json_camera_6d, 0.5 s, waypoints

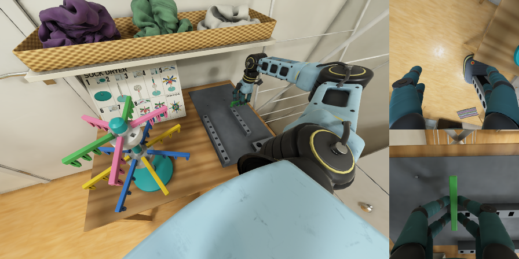R 251 -158 734, -7 60 80, 30 77 -56, 7, tips 19 -12 130, 19 11 131, -19 11 130, -19 -12 131. L -484 251 231, 0 59 81, 79 -50 36, 112, tips 19 66 131, 19 -66 131, -19 -66 131, -19 66 131. Base. Head -38 54. Camera 572, 0 -59 -81
{"right": {"position": [0.251, -0.158, 0.734], "rotation": [0.951, -0.203, 0.232, 0.301, 0.772, -0.560], "gripper": 0.007, "thumb": [0.019, -0.012, 0.130], "index": [0.019, 0.011, 0.131], "middle": [-0.019, 0.011, 0.130], "ring": [-0.019, -0.012, 0.131]}, "left": {"position": [-0.484, 0.251, 0.231], "rotation": [-0.616, -0.637, 0.464, 0.788, -0.499, 0.361], "gripper": 0.112, "thumb": [0.019, 0.066, 0.131], "index": [0.019, -0.066, 0.131], "middle": [-0.019, -0.066, 0.131], "ring": [-0.019, 0.066, 0.131]}, "base": [0.000, 0.000, 0.000], "head": [-0.663, 0.943]}

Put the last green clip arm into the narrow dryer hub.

{"right": {"position": [0.211, -0.128, 0.638], "rotation": [0.951, -0.203, 0.232, 0.302, 0.770, -0.562], "gripper": 0.000, "thumb": [0.019, 0.011, 0.118], "index": [0.019, -0.024, 0.107], "middle": [-0.019, -0.021, 0.110], "ring": [-0.019, 0.021, 0.109]}, "left": {"position": [-0.484, 0.252, 0.231], "rotation": [-0.616, -0.638, 0.462, 0.788, -0.499, 0.360], "gripper": 0.112, "thumb": [0.019, 0.066, 0.131], "index": [0.019, -0.066, 0.131], "middle": [-0.019, -0.066, 0.131], "ring": [-0.019, 0.066, 0.131]}, "base": [0.000, 0.000, 0.000], "head": [-0.662, 0.943]}
